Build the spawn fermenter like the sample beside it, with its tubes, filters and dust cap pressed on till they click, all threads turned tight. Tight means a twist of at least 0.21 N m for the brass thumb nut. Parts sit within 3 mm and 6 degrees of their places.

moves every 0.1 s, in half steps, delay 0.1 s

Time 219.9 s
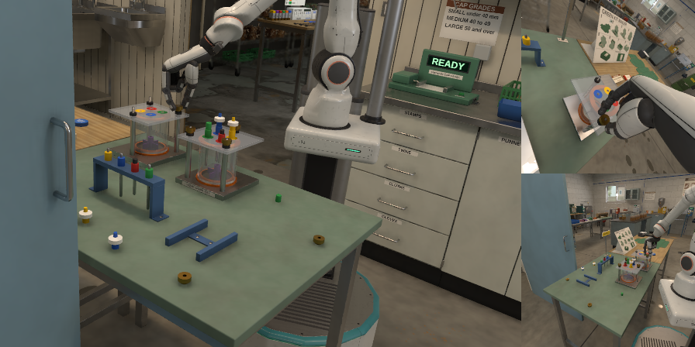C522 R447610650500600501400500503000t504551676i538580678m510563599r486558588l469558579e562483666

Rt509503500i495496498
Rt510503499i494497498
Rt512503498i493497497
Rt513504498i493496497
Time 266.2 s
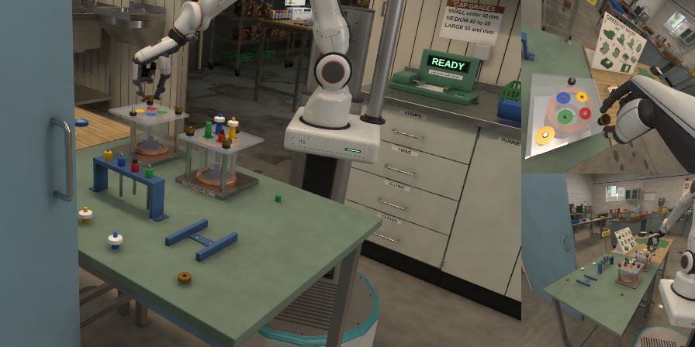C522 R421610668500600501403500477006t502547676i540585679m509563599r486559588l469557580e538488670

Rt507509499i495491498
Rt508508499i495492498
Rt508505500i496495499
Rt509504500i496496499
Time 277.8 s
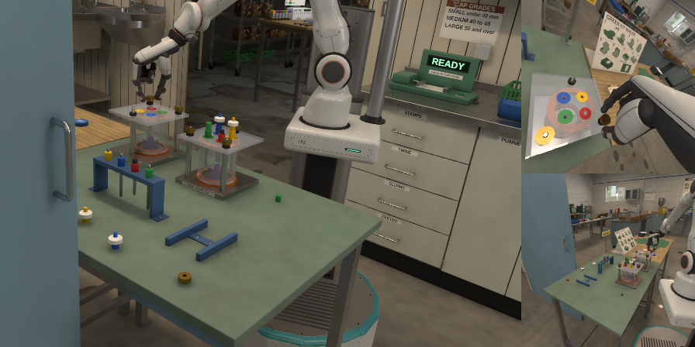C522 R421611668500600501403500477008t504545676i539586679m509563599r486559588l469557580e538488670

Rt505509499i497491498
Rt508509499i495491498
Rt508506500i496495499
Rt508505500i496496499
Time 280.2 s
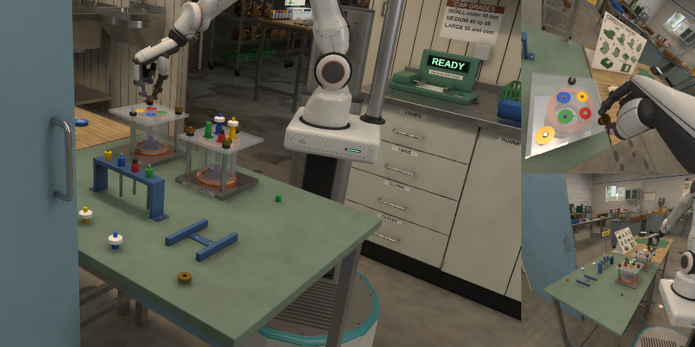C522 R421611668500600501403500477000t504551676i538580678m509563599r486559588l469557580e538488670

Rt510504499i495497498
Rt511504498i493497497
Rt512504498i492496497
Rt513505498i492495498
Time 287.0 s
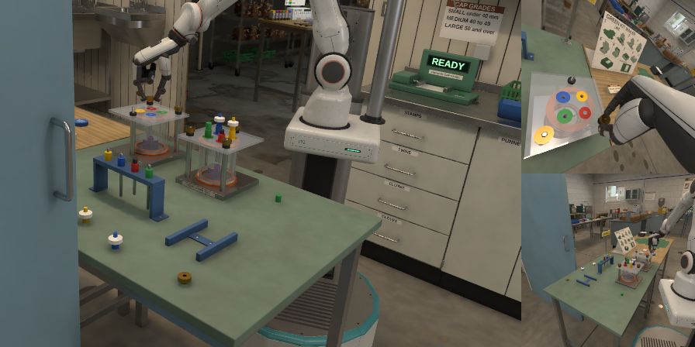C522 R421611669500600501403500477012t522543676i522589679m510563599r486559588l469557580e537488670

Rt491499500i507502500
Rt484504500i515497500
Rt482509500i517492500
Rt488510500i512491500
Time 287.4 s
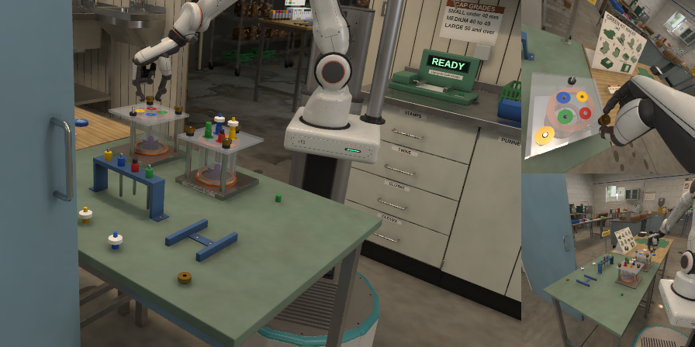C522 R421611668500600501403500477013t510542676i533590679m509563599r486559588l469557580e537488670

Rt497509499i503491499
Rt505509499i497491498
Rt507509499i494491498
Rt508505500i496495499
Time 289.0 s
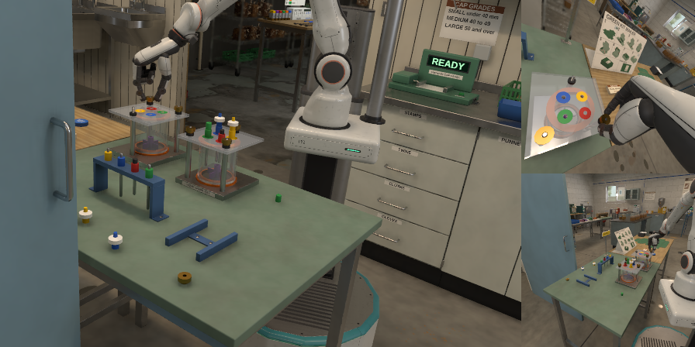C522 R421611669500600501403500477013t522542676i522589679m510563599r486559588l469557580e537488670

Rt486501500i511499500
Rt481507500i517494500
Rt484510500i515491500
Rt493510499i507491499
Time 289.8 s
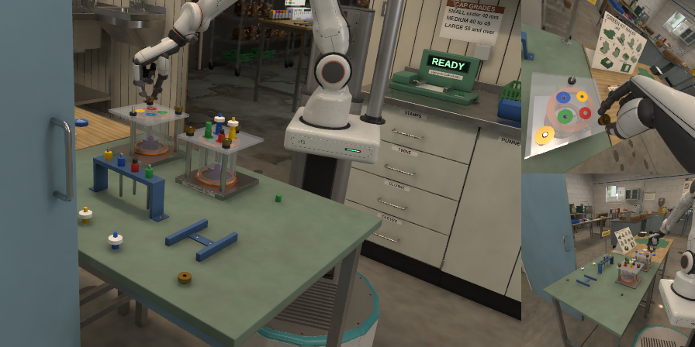C522 R421611669500600501403500477000t504552676i538579678m509563599r486559588l469557580e537488670

Rt509504499i496496498
Rt510503499i495497498
Rt511503499i493497498
Rt513504498i492496497
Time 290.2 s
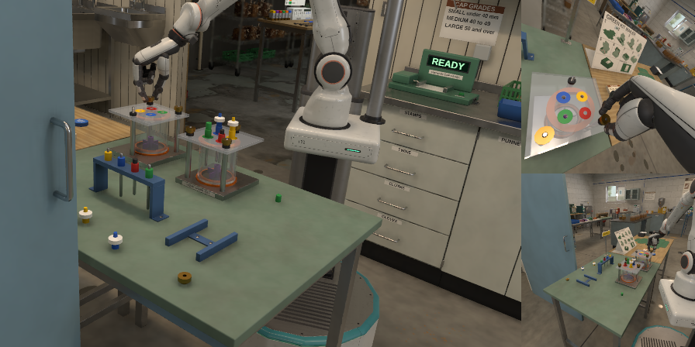C522 R421611669500600501403500477002t507549676i535582679m509563599r486559588l469557580e537488670

Rt513505498i492495497
Rt512507498i493494498
Rt511509498
Rt506500500i497500500
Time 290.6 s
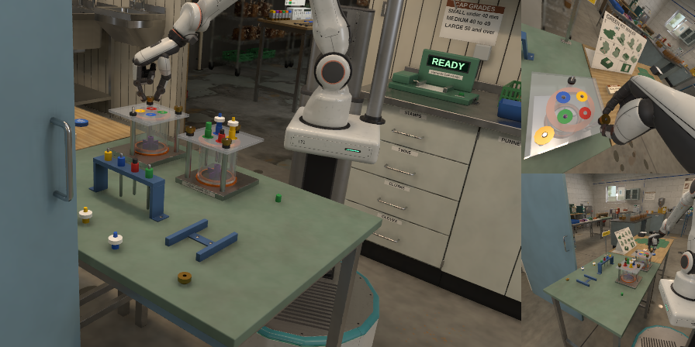C522 R421611669500600501403500477010t518544676i524588679m509563599r486559588l469557580e537488670

Rt504498499i498502499
Rt503496499i499504499
Rt498497500i502503500
Rt490500500i509501500
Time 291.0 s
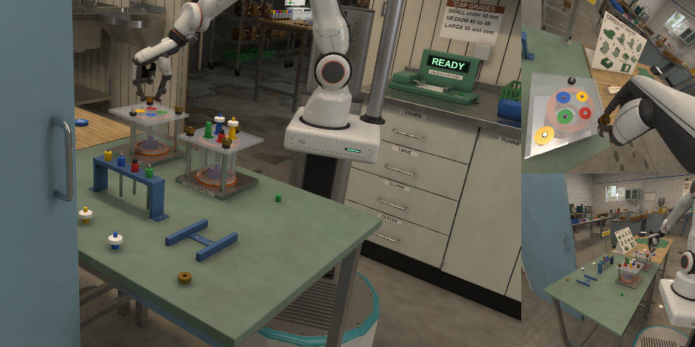C522 R421611668500600501403500477015t523541676i522591678m510563599r486559588l469557580e537488670

Rt482505500i515496500
Rt482509500i516491500
Rt489509500i510491500
Rt499509500i502491499
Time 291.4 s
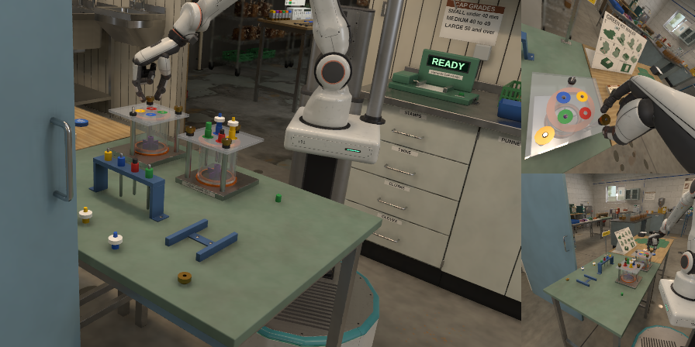C522 R421611668500600501403500477007t503546676i539585679m509563599r486559588l469557580e537488670

Rt506510499i496491498
Rt508509499i495491498
Rt508505500i496495499
Ri496496498
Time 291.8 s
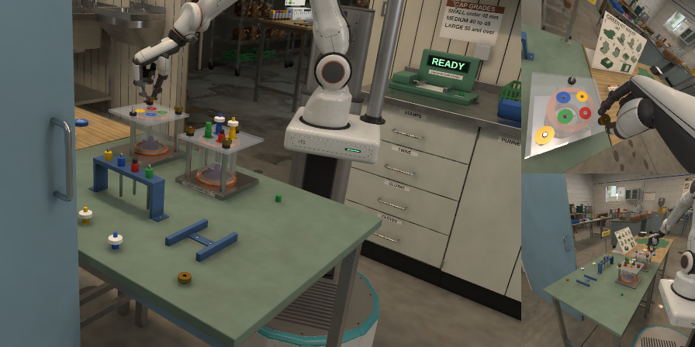C522 R421611669500600501403500477000t504552676i538579678m509563599r486559588l469557580e537488670

Rt509503499i494497498
Rt511503499i493497498
Rt512503498i492497498
Rt513505498i492495498
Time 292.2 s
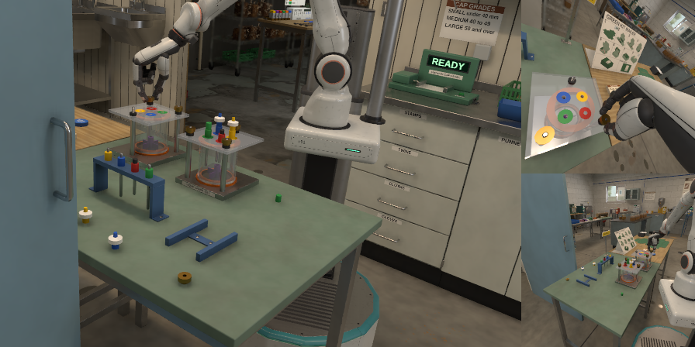C522 R421611668500600501403500477005t508547676i533584679m509563599r486559588l469557580e537488670

Rt513507497i493494497
Rt512508497i495493497
Rt509509497
R503498497t504499500i498502500
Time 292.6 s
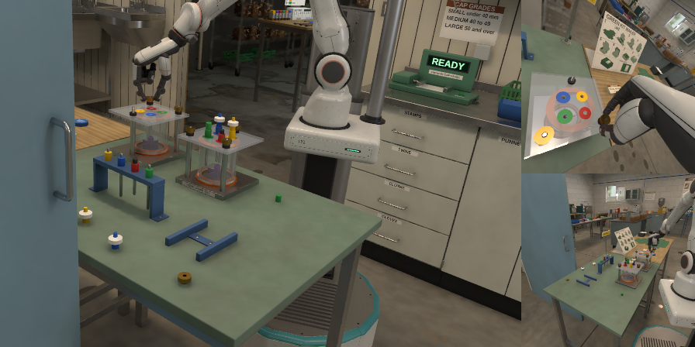C522 R421611669500600501403500477010t520544676i523587678m509563599r486559588l469557580e537488670

Rt502496500i498505500
R503498497t500496500i499504500
Rt494498500i506502500
Rt485503500i513498500
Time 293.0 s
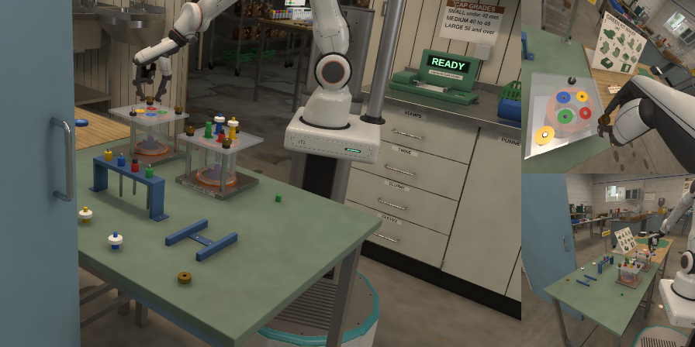C522 R421611668500600501403500477016t522540676i522591678m510563599r486559588l469557580e537488670

Rt481508500i517493500
Rt486510500i513491500
Rt495509499i505491499
Rt504509499i498491498
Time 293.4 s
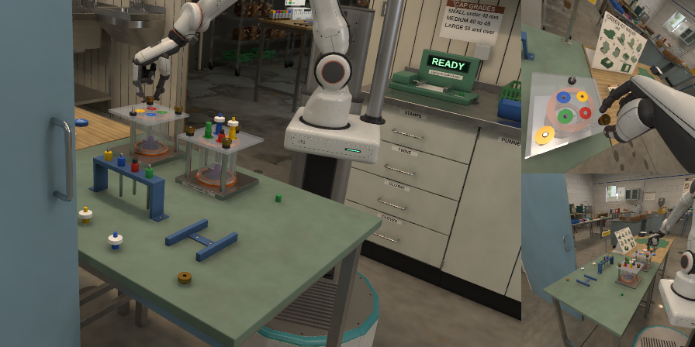C522 R421611668500600501403500477004t502548676i541584679m509563599r486559588l469557580e537488670

Rt507509499i494491498
Rt508506500
Rt508505500i496495499
Rt509504499i496496498
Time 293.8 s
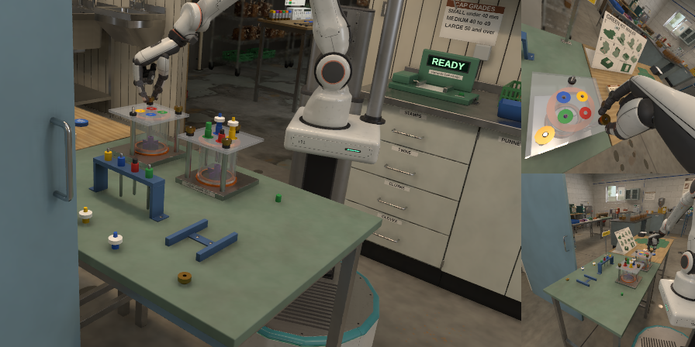C522 R421611668500600501403500477000t504551676i538580678m509563599r486559588l469557580e537488670

Rt510504499i494496498
Rt512504498i493496497
Rt513505498i492496497
Rt513506498i492494498
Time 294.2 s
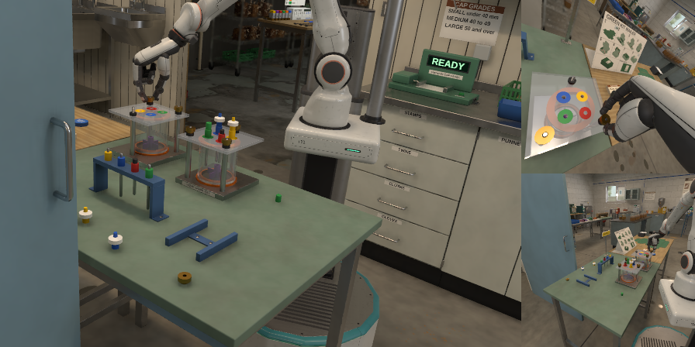C522 R421611669500600501403500477006t510546676i531585679m509563599r486559588l469557580e537488670

Rt512507498i493493498
Rt510508498
Rt505500500i498501500
Rt503497500i499504500
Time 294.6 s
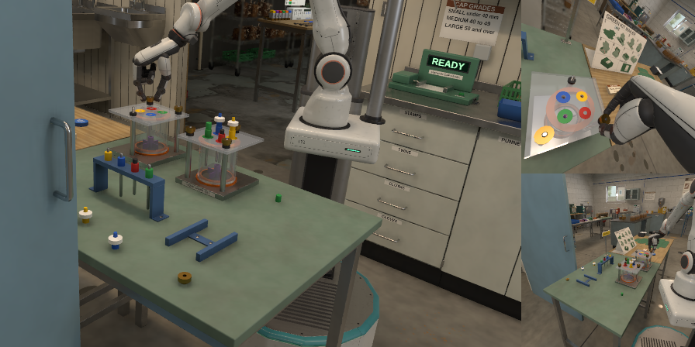C522 R421611669500600501403500477010t521544677i522587679m510563599r486559588l469557580e537488670

Rt501496499i499505499
Rt496497499i503503499
Rt488500500i510500500
Rt482506500i516494500
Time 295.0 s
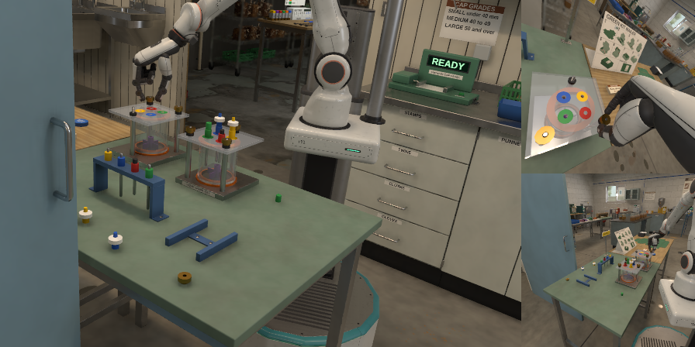C522 R421611668500600501403500477016t520540676i524592678m510563599r486559588l469557580e537488670

Rt483510500i516491500
Rt491510500i508491500
Rt500509499i500491499
Rt507509499i495491498
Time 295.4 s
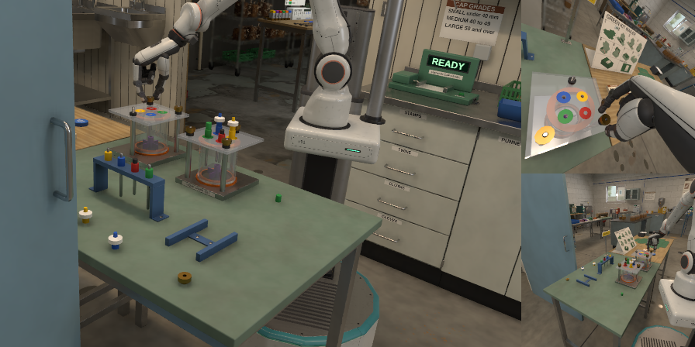C522 R421611668500600501403500477002t501550676i541582678m509563599r486559588l469557580e537488670

Rt508508499i495492498
Rt508505500i496495499
Rt509504500i496496499
Rt510503499i495496498
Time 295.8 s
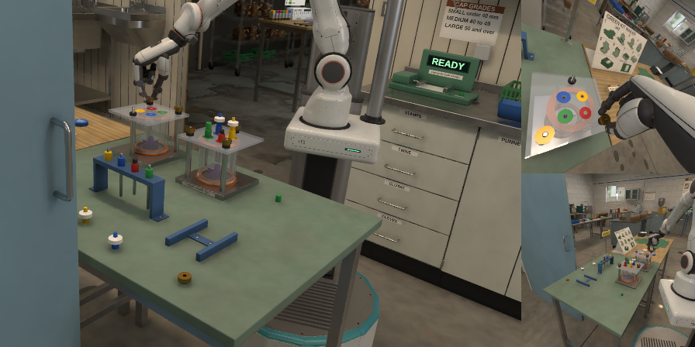C522 R421611669500600501403500477000t504551676i537580679m509563599r486559588l469557580e537488670

Rt511503498i493497497
Rt512504498i492496497
Rt513505498i492495497
Rt513507498i493494498
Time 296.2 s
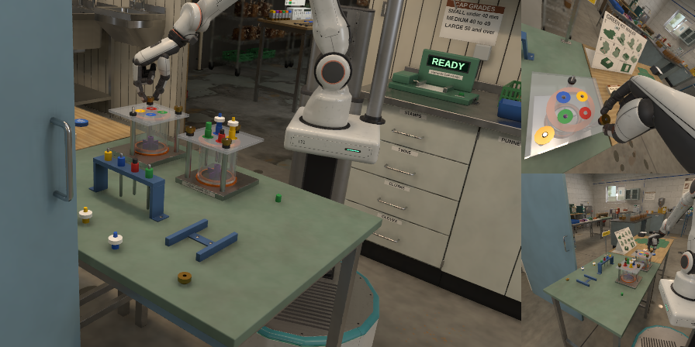C522 R421611669500600501403500477007t512546676i529586678m509563599r486559588l469557580e537488670

Rt511508498i495493498
Rt509509498
Rt504498500i498502500
Rt503495500i499504500
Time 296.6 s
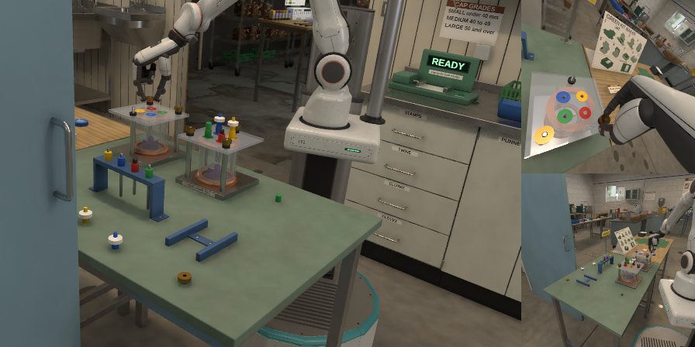C522 R421611669500600501403500477010t521544676i522588679m510563599r486559588l469557580e537488670

Rt499496500i500504500
Rt491499500i507502500
Rt484504500i515497500
Rt481509500i517492500
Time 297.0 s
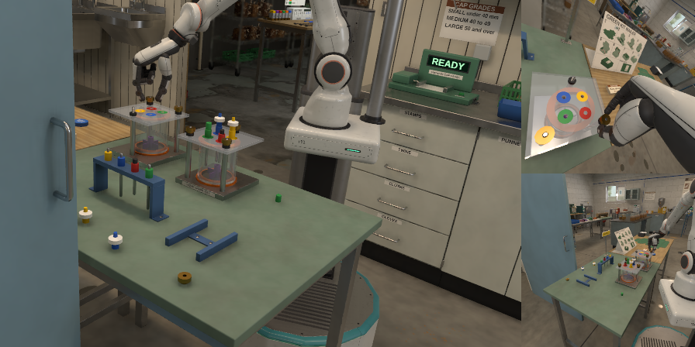C522 R421611668500600501403500477016t517540676i526592679m510563599r486559588l469557580e537488670

Rt488510499i512490499
Rt497509499i503491499
Rt505509499i497491498
Rt507509499i494491498
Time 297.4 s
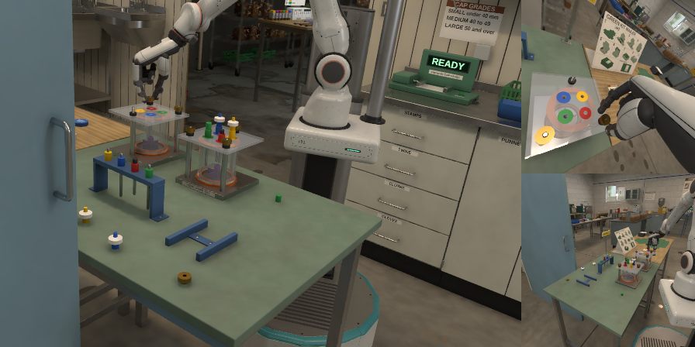C522 R421611668500600501403500477000t503551676i540580678m509563599r486559588l469557580e537488670

Rt508505500i496495499
Rt508504500i496496499
R501500499t509503499i495496498
Rt510503499i493497498
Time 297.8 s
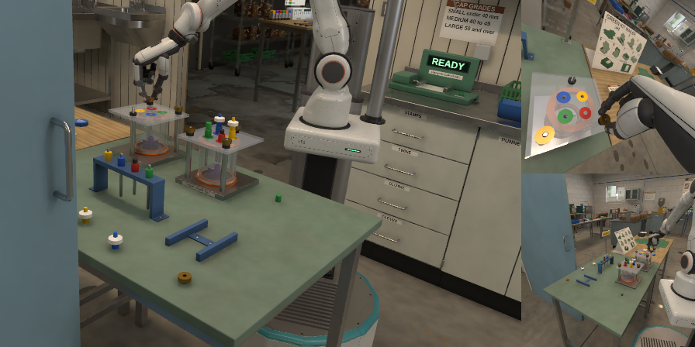C522 R421611669500600501403500477000t505551676i537580679m509563599r486559588l469557580e537488670

Rt512504498i493497497
Rt513505498i492496497
Rt513506498i493495498
Rt512507498i493493498
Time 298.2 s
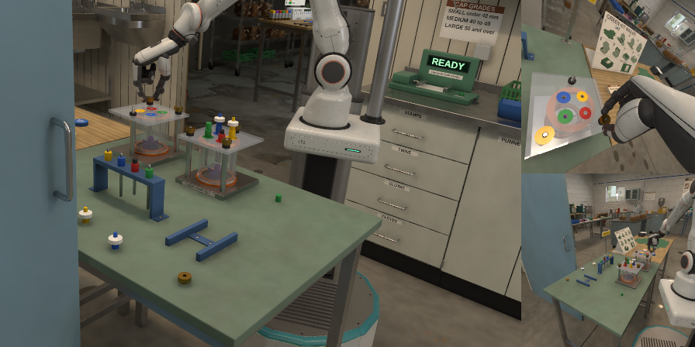C522 R421611668500600501403500477007t512546676i529586678m509563599r486559588l469557580e537488670

Rt510509498
Rt505499500i498501500
Rt503496500i500504500
Rt501496500
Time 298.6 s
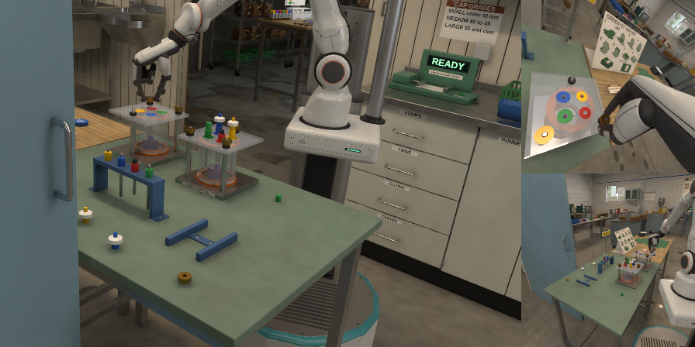C522 R421611669500600501403500477012t522543677i522589679m510563599r486559588l469557580e537488670

Rt495498499i504502499
Rt486502500i511499500
Rt481507500i516494500
Rt484509500i515491500
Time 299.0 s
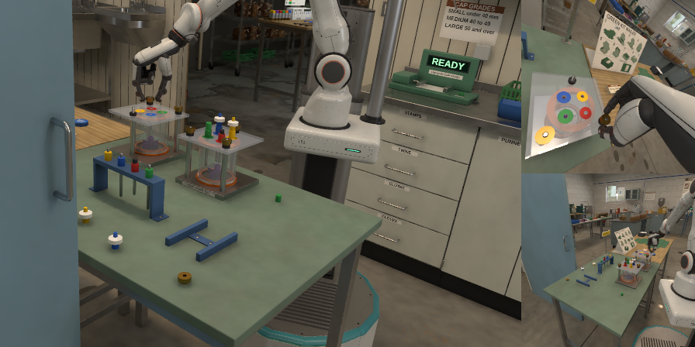C522 R421611668500600501403500477015t513541676i530591678m509563599r486559588l469557580e537488670

Rt493510499i507491499
Rt502509499i499491499
Rt507509499i494491498
Rt509506500
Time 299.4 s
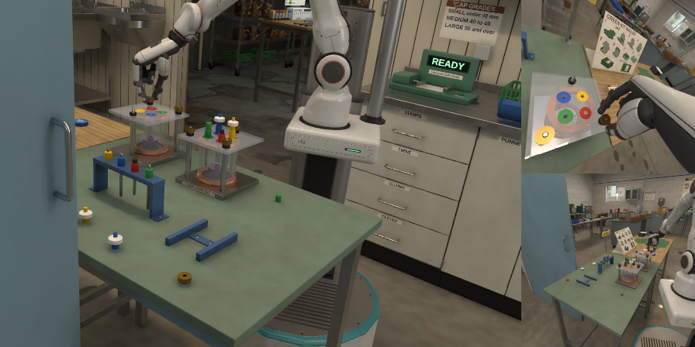C522 R421611668500600501403500477000t503551676i539579678m509563599r486559588l469557580e537488670

Rt508505500i496495499
Rt509504499i496496498
Rt510504499i494496498
Rt512504498i493496497
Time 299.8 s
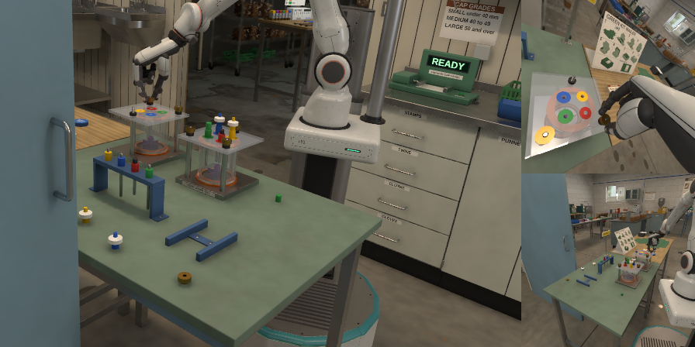C522 R421611668500600501403500477001t506550676i536581679m509563599r486559588l469557580e537488670

Rt513505498i492496497
Rt513506498i492495498
Rt512507498i493493498
Rt510508498
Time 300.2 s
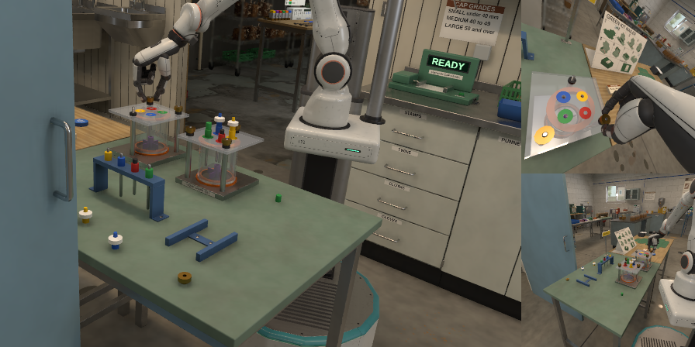C522 R421611669500600501403500477009t516545676i526587679m509563599r486559588l469557580e537488670

Rt505500500i497500500
Rt503497500i499503500
Rt502496499i499505499
Rt498497499i502503499
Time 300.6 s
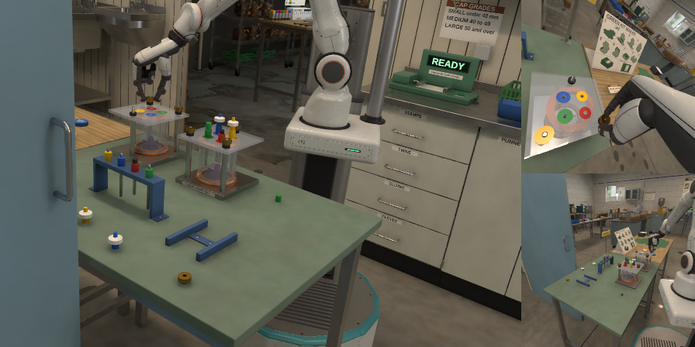C522 R421611668500600501403500477013t522542676i522589679m510563599r486559588l469557580e537488670

Rt490499500i509501500
Rt483505500i515496500
Rt482509500i516491500
Rt489510500i510491500
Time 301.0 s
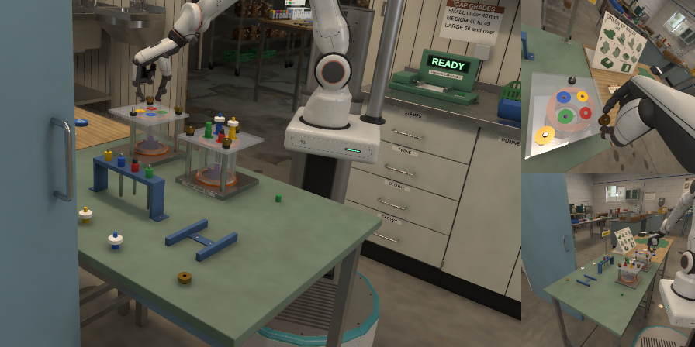C522 R421611668500600501403500477012t508542676i534589678m509563599r486559588l469557580e537488670

Rt499509499i502491499
Rt506510499i496491498
Rt508509499i494491498
Rt508505500i496495499
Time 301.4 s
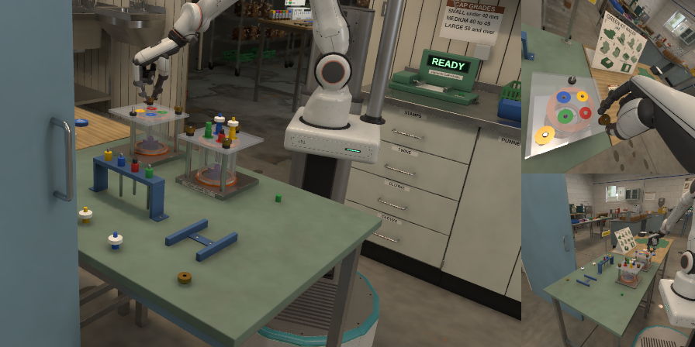C522 R421611669500600501403500477000t503552676i539579678m509563599r486559588l469557580e537488670

Rt509504500i496496499
Rt510504499i495496498
Rt511504499i494497498
Rt512504498i492497497
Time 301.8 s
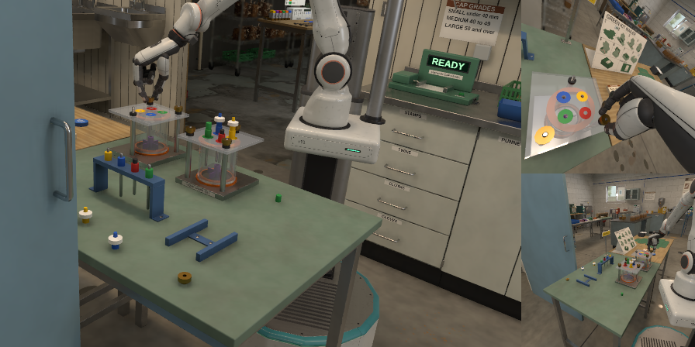C522 R421611668500600501403500477002t507549676i535582679m509563599r486559588l469557580e537488670

Rt513505498i492496497
Rt512506498i492494498
Rt511508498i494493498
Rt509509498
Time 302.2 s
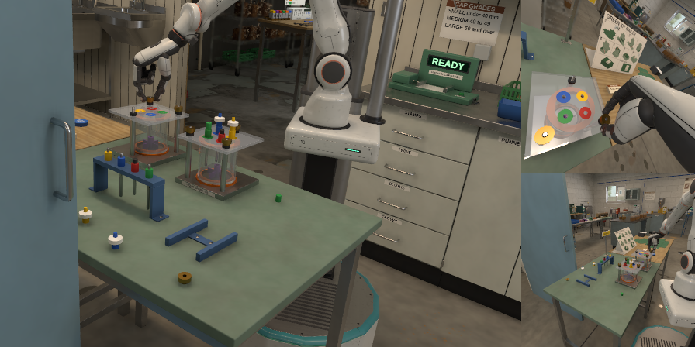C522 R421611669500600501403500477010t517544676i524587679m509563599r486559588l469557580e537488670

Rt505499500i499501500
Rt503496499i500504500
Rt501496499
Rt493498500i506502500
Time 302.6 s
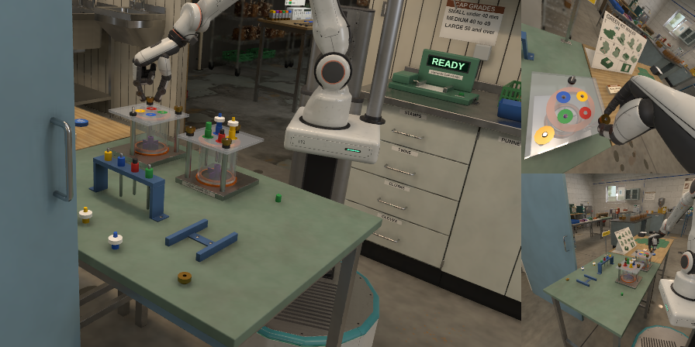C522 R421611668500600501403500477014t523541676i522590679m510563599r486559588l469557580e537488670

Rt485502500i513498500
Rt481508500i517493500
Rt486510500i513491500
Rt495509500i505491499
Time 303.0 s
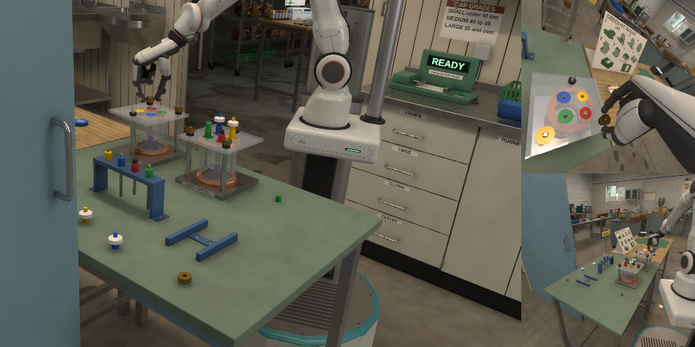C522 R421611668500600501403500477009t505545676i538587679m509563599r486559588l469557580e537488670

Rt503509499i497491498
Rt507509499i494491498
Rt508506500i495495499
Rt508504500
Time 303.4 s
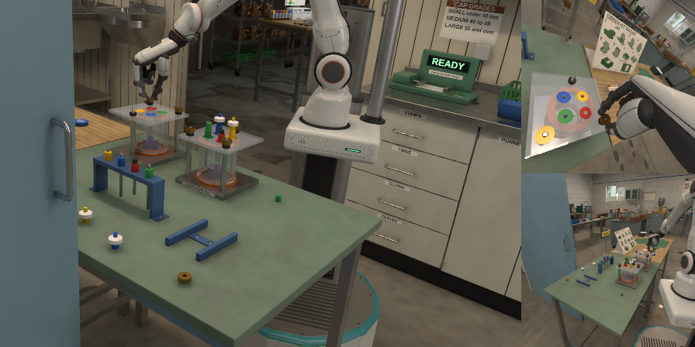C522 R421611668500600501403500477000t504552676i538579678m509563599r486559588l469557580e537488670

Rt509504499i496496498
Rt510504499i494497498
Rt512504498i493497497
Rt512505498i492496497
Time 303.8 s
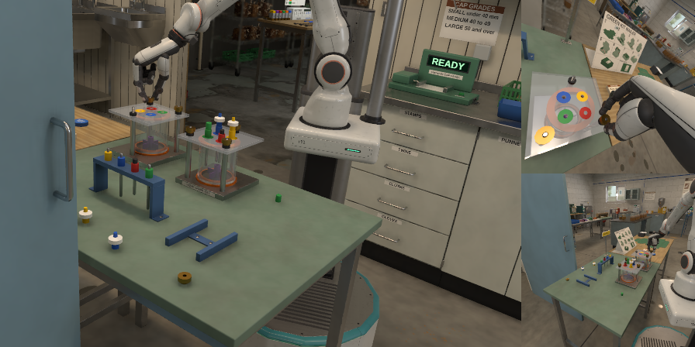C522 R421611668500600501403500477003t507549676i535582679m509563599r486559588l469557580e537488670

Rt513506497i493495497
Rt512507498i493493498
Rt511509498
Rt506500500i497501500
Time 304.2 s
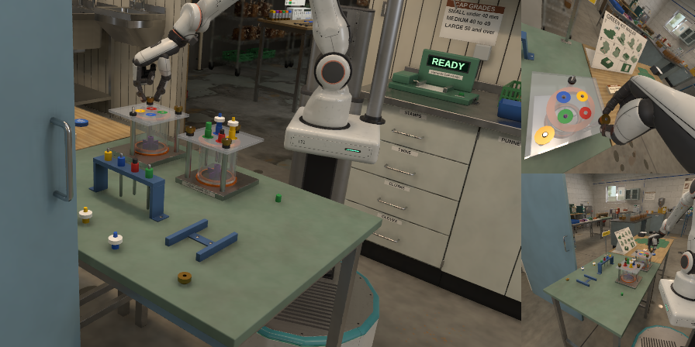C522 R421611668500600501403500477010t518544676i523588679m509563599r486559588l469557580e537488670

Rt503497500i499503500
Rt501496500i499504500
R503500500t496497500i503503500
Rt488500500i510500500
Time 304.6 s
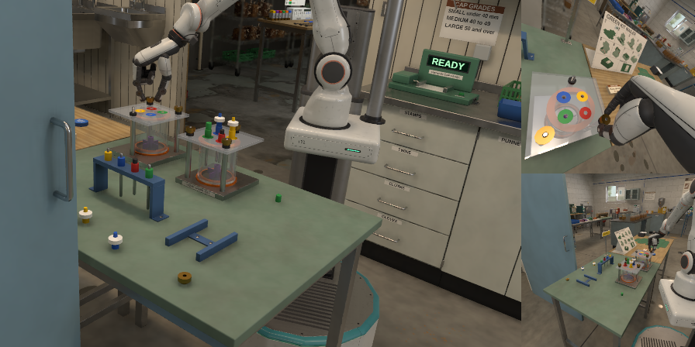C522 R421611668500600501403500477015t522540676i522591679m510563599r486559588l469557580e537488670

Rt482506500i516495500
Rt483510499i516491499
Rt491510499i508491499
Rt500509499i500491499
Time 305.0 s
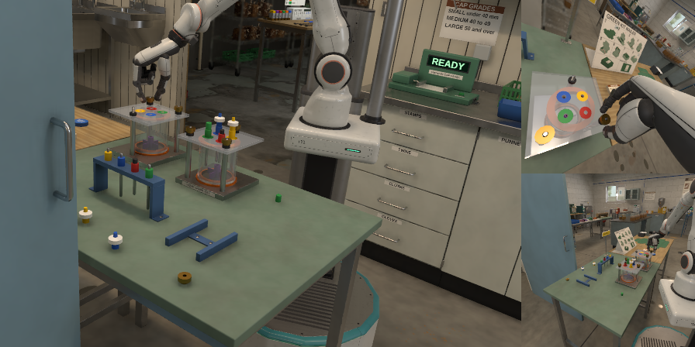C522 R421611669500600501403500477006t502547676i540585678m509563599r486559588l469557580e537488670

Rt507509500i495491499
Rt508508499i495492498
Rt508504500i496495498
Rt509503500i496496498
